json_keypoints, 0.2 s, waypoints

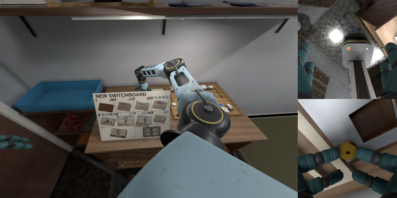R 502 -552 43, 1 -9 -100, 99 15 0, 19, tips 19 -17 109, 19 18 109, -19 14 108, -19 -14 108. L 523 142 271, 0 0 -100, 0 -100 0, 112, tips 19 66 131, 19 -66 131, -19 -66 131, -19 66 131. Base. Head -54 46. Camera 101 -67 625, 40 -57 -72, -81 -58 0
{"right": {"points": [501.4, -541.1, 162.6, 483.2, -555.0, 43.2, 521.7, -549.3, 43.1], "thumb": [18.5, -16.7, 108.6], "index": [18.6, 18.4, 108.9], "middle": [-18.6, 14.3, 107.6], "ring": [-18.6, -13.7, 107.6]}, "left": {"points": [523.3, 141.8, 390.6, 523.1, 76.1, 270.5, 523.1, 207.8, 270.7], "thumb": [18.6, 66.1, 131.0], "index": [18.6, -66.1, 131.0], "middle": [-18.6, -66.1, 131.0], "ring": [-18.6, 66.1, 131.0]}, "base": [0.0, 0.0, 0.000], "head": [-0.949, 0.799]}

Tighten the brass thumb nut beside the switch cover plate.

{"right": {"points": [501.1, -541.7, 162.4, 489.9, -553.8, 43.0, 513.5, -551.0, 42.8], "thumb": [18.5, -14.8, 107.5], "index": [18.6, 14.8, 107.1], "middle": [-18.6, 14.3, 107.8], "ring": [-18.6, -13.6, 107.8]}, "left": {"points": [523.5, 141.6, 390.6, 523.3, 75.9, 270.5, 523.3, 207.6, 270.6]}, "base": [0.1, 0.0, 0.000], "head": [-0.946, 0.799]}
